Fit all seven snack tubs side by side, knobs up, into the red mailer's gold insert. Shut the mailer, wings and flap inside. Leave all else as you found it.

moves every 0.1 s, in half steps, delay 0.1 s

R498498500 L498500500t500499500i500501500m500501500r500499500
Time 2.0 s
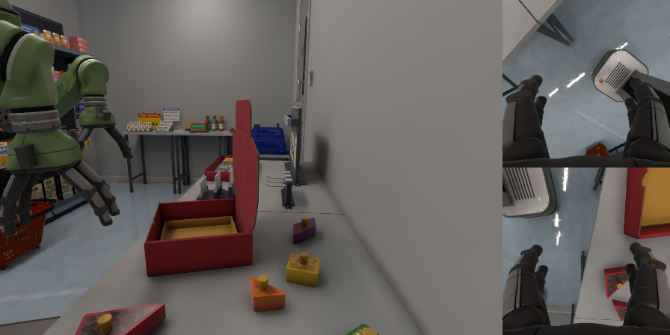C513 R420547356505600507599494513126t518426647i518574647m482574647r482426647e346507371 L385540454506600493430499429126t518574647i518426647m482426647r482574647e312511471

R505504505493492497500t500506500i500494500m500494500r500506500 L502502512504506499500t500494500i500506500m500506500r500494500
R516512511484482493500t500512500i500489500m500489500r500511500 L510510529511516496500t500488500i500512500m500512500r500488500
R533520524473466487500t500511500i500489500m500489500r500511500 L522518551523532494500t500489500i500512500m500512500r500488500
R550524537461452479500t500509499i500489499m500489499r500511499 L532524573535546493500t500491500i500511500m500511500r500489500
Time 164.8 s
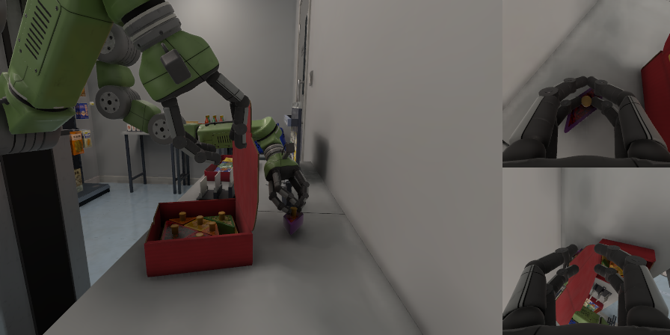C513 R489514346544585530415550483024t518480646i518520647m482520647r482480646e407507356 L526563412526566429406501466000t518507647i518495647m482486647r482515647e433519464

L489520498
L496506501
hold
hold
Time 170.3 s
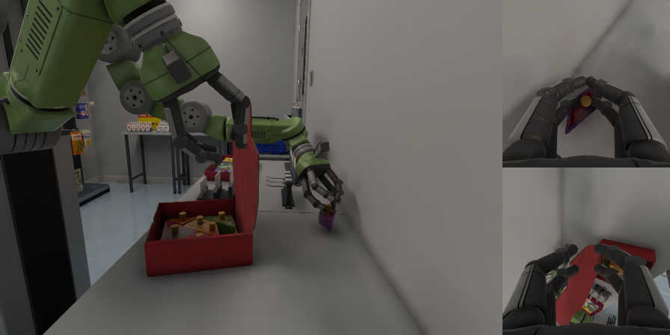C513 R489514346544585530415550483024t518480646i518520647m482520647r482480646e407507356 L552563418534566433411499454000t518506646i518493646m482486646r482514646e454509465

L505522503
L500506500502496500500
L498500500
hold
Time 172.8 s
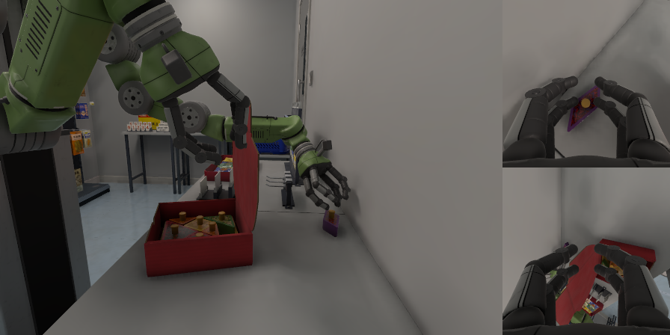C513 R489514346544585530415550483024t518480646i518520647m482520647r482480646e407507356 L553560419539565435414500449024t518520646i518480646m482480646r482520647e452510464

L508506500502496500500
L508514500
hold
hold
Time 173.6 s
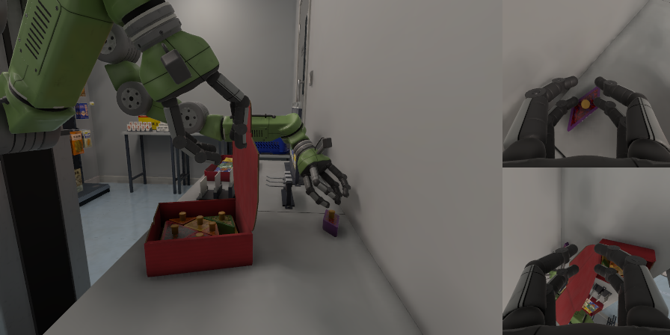C513 R489514346544585530415550483024t518480646i518520647m482520647r482480646e407507356 L554559419540566436415500447024t518520646i518480646m482480646r482520647e452510464

L498528500
L498534500
L498528502
L498514502
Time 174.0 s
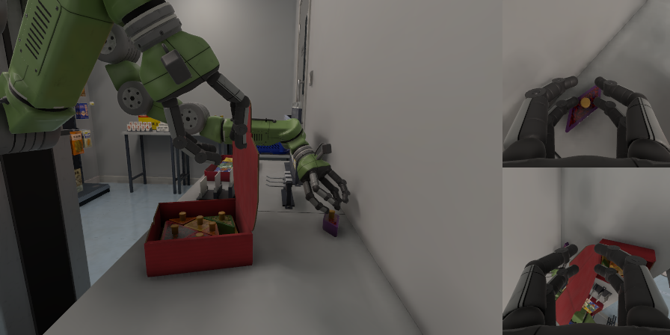C513 R489514346544585530415550483024t518480646i518520647m482520647r482480646e407507356 L554564419540566436415500447024t518520646i518480646m482480646r482520647e452511464

L496504501
hold
hold
Lt500498500i500502500m500503500r500497500
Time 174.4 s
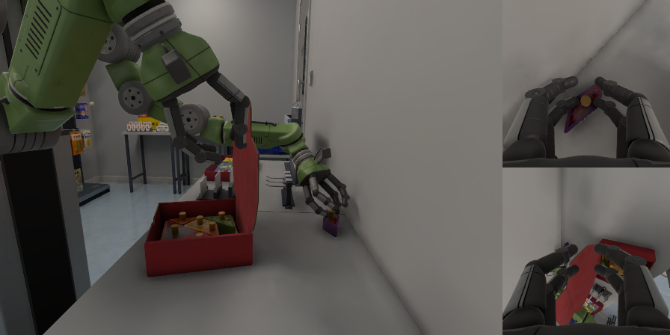C513 R489514346544585530415550483024t518480646i518520647m482520647r482480646e407507356 L554566419540566436415500447024t518520646i518480646m482480646r482520647e452511464

Lt500496500i500504500m500505500r500495500
Lt500496500
Lt500496500i500504500m500505500r500495500
Lt500496500i500504500m500505500r500495500
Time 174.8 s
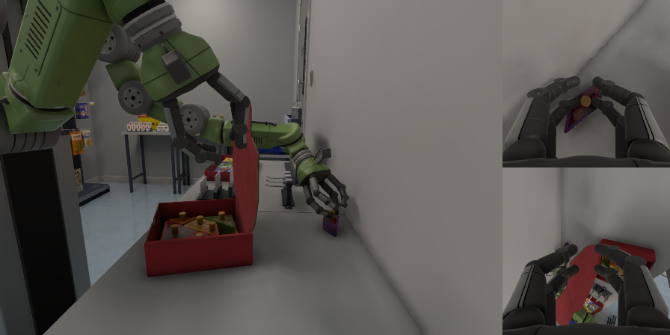C513 R489514346544585530415550483024t518480646i518520647m482520647r482480646e407507356 L554566419540566436415500447017t518516646i518483646m482484647r482516647e452511464

L498498500t500496500i500504500m500502500r500498500
Lt500496501i500504501m500500499r500500499
Lt500496500i500504500m500500499r500500499
Lt500495500i500504500
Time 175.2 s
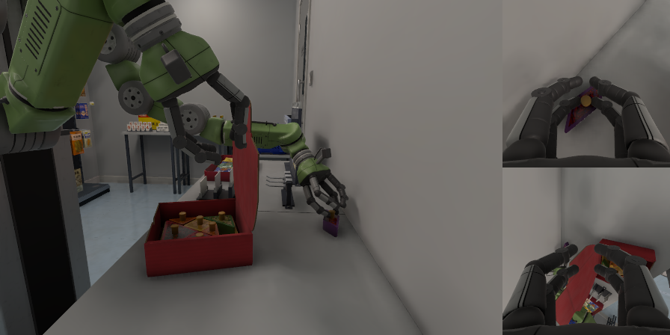C513 R489514346544585530415550483024t518480646i518520647m482520647r482480646e407507356 L554566419540566436415500447008t518511647i518487647m482484647r482516647e452511464

Lt500495500i500505500
Lt500495500i500505500
Li500505500
Lt500499499i500502499m500502499r500498499
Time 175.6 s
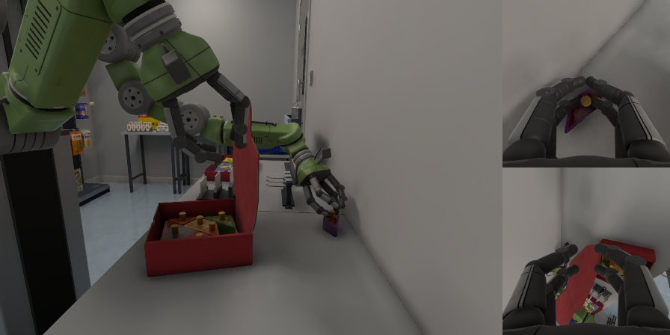C513 R489514346544585530415550483024t518480646i518520647m482520647r482480646e407507356 L554566419540566436415500447000t518506647i518492647m482484647r482516647e452511464

Lt500496498i500507497m500507498r500493498
L496496501t500497498i500505497m500505498r500495498
L490482500m500505499r500495499
L479468496
L451464487t500497499
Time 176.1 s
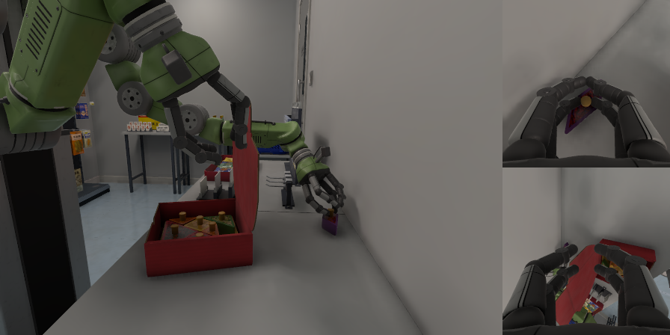C513 R490514346544585530415550483024t518480646i518520647m482520647r482480646e407507356 L553564419540566436415500447000t518505646i518493646m482485646r482515646e451512464

L423472481500504500500
L410484479498516500500r500495498
L412494479498528500500
L421508481498534500500
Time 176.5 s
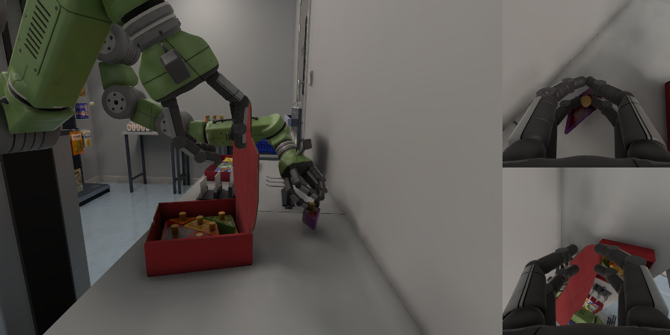C513 R489514346544585530415550483024t518480646i518520647m482520647r482480646e407507356 L537560415536566434412500453000t518505646i518493646m482485647r482515647e439516464

L431520483500534500500
L453528489500526500500i500504498
L475530495498516500500
L490520500498508500500m500505498
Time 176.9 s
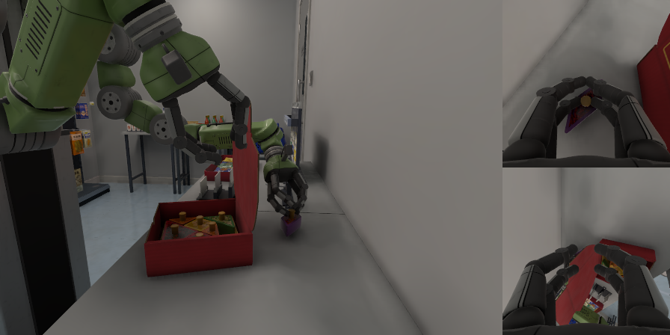C513 R490514346544585530415550483024t518480646i518520647m482520647r482480646e407507356 L525564412522566428404501471000t518505646i518493646m482485647r482515646e434519464

hold
L498498500
hold
Lt500498499i500503499
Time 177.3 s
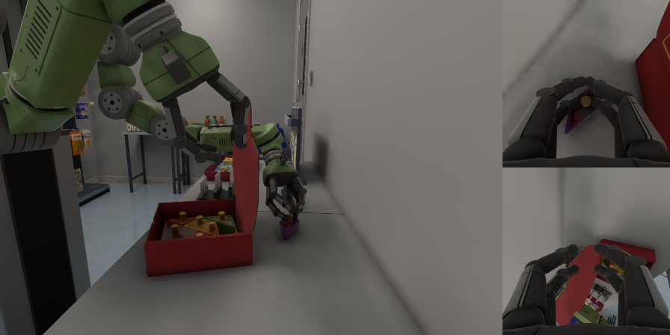C513 R489514346544585530415550483024t518480646i518520647m482520647r482480646e407507356 L524566412521565427404500473000t518505646i518492646m482485646r482515646e434519464

L498498500t500502499i500499499m500502499r500498499
Lt500510500i500492500m500498500r500502500
Lt500514500i500488500m500495500r500505500
Lt500513501i500488501m500495500r500505500
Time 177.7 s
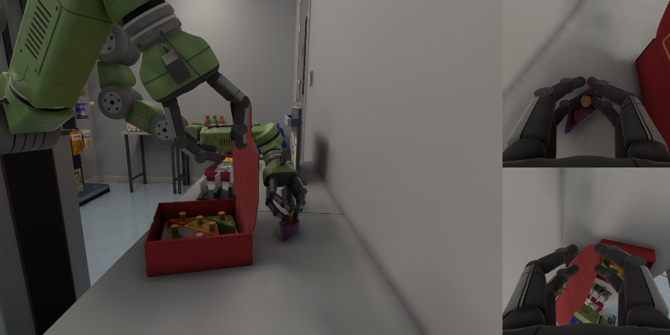C513 R489514346544585530415550483024t518480646i518520647m482520647r482480646e407507356 L524566412521565427404500473006t518511646i518489646m482484647r482516646e434519464

Lt500506500i500493501
Lt500502500
hold
L498496500
L498478500
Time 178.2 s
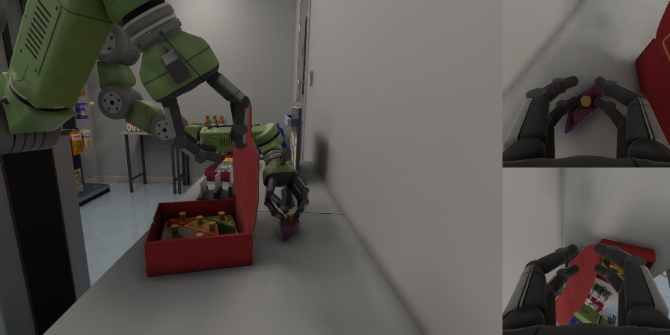C513 R489514346544585530415550483024t518480646i518520647m482520647r482480646e407507356 L524566412521565427404500473024t518520646i518480647m482480647r482520646e434519464

L496458503498498498500
L493444507491488498500
L490446512487480496500
L487472517487478495500
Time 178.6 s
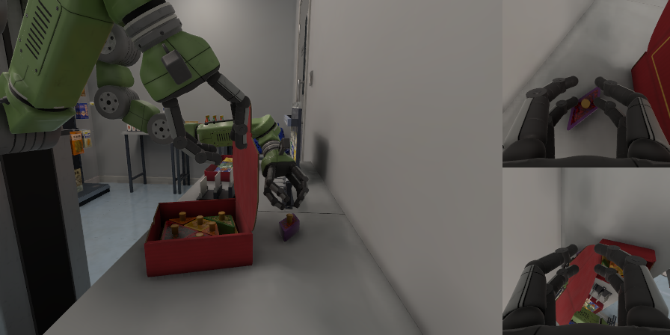C513 R490514346544585530415550483024t518480646i518520647m482520647r482480646e407507356 L524557412526562426405500468024t518520646i518480647m482480647r482520646e432519465

L487504517489480496500
L498522502493484497500
L511524484496486499500
L511516482
